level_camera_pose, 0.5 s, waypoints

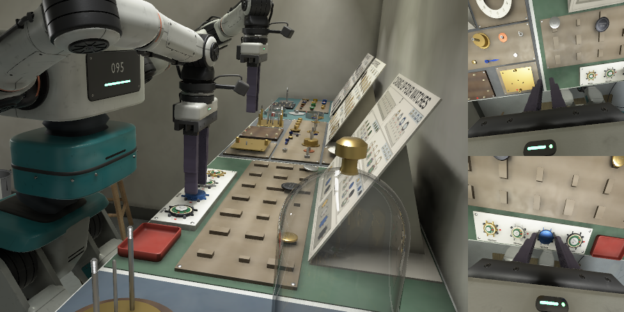R -65 294 845, 0 100 0, -23 0 -97, 50. L 56 189 1168, 0 100 0, -23 0 -97, 19. Base. Camera 332, 1 27 96, 100 -4 0
R484573461500600500477500403050 L514547542500600500477500403019 B500500500

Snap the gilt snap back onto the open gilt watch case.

R516570428500600500477500403045
